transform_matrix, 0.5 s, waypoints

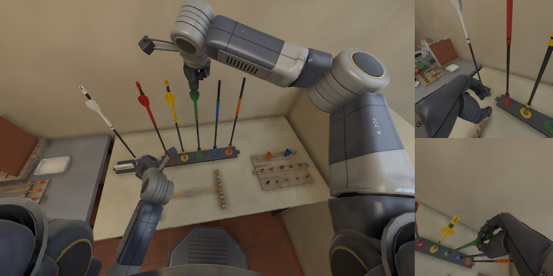R 545 65 471, -1 0 -100, 100 7 -1, 7, tips 15 36 124, 24 57 125, 6 58 125, -10 40 63, -22 39 57. L 386 214 217, 45 -10 -89, -42 -90 -11, 22, tips 16 -28 125, 24 -66 125, 7 -65 126, -10 -40 66, -21 -39 60. Base. Camera 107 4 790, 59 2 -81, 4 -100 0
right matrix: -0.068 0.998 -0.007 0.545 0.998 0.068 -0.002 0.065 -0.002 -0.007 -1.000 0.471; gripper: 0.007; thumb: 0.015 0.036 0.124; index: 0.024 0.057 0.125; middle: 0.006 0.058 0.125; ring: -0.010 0.040 0.063; little: -0.022 0.039 0.057
left matrix: 0.785 -0.423 0.453 0.386 -0.426 -0.899 -0.101 0.214 0.450 -0.114 -0.886 0.217; gripper: 0.022; thumb: 0.016 -0.028 0.125; index: 0.024 -0.066 0.125; middle: 0.007 -0.065 0.126; ring: -0.010 -0.040 0.066; little: -0.021 -0.039 0.060
base: 0.000 0.000 0.000

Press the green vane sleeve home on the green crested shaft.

right matrix: -0.163 0.987 -0.007 0.542 0.987 0.163 0.004 0.064 0.005 -0.007 -1.000 0.471; gripper: 0.002; thumb: 0.015 0.038 0.124; index: 0.024 0.056 0.125; middle: 0.006 0.057 0.125; ring: -0.010 0.041 0.062; little: -0.021 0.039 0.057
left matrix: 0.785 -0.423 0.452 0.386 -0.429 -0.898 -0.096 0.214 0.447 -0.118 -0.887 0.217; gripper: 0.023; middle: 0.006 -0.066 0.126; little: -0.021 -0.039 0.059
